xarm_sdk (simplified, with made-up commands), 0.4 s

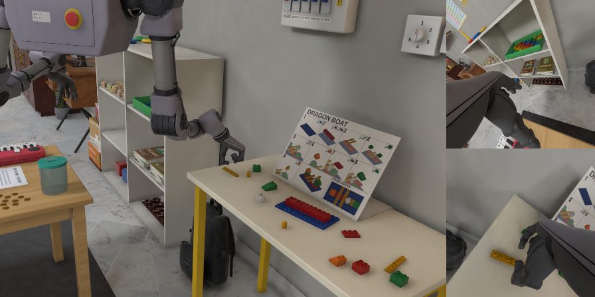R 471 -349 35, 0 0 -100, 63 -78 0, 12, tips 16 27 108, 22 65 109, 5 44 74, -11 40 66, -27 37 59. L 487 386 219, 0 0 -100, -100 0 0, 96, tips 15 12 123, 26 -105 124, 5 -106 125, -16 -106 122, -40 -102 103. Base. Camera -989 -641 647, 92 21 -34, 24 -97 5
right.set_servo_cartesian([470.6, -348.7, 35.4, 179.9, 0.0, 38.8])
right.set_gripper_position(108)
right.move_thumb(15.8, 26.9, 107.5)
right.move_index(22.5, 64.5, 109.4)
right.move_middle(5.0, 43.6, 74.0)
right.move_ring(-11.3, 40.4, 65.8)
right.move_little(-27.0, 37.5, 59.5)
left.set_servo_cartesian([487.0, 386.1, 218.5, -180.0, 0.0, -90.0])
left.set_gripper_position(850)
left.move_thumb(15.0, 12.0, 123.1)
left.move_index(25.9, -105.4, 124.4)
left.move_middle(5.0, -106.2, 125.3)
left.move_ring(-16.1, -106.3, 121.7)
left.move_little(-39.7, -102.0, 103.2)
base.move(0.0, 0.0, 0.0)

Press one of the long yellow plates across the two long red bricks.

right.set_servo_cartesian([469.3, -348.8, 19.5, 179.9, -0.1, 39.3])
right.set_gripper_position(128)
right.move_thumb(15.5, 25.4, 107.8)
right.move_index(22.5, 67.5, 109.4)
right.move_middle(5.0, 43.7, 74.1)
right.move_ring(-11.4, 40.5, 66.5)
right.move_little(-27.0, 37.6, 60.2)
left.set_servo_cartesian([487.0, 386.2, 218.7, -180.0, 0.0, -90.0])
base.move(-0.1, -0.1, 0.0)
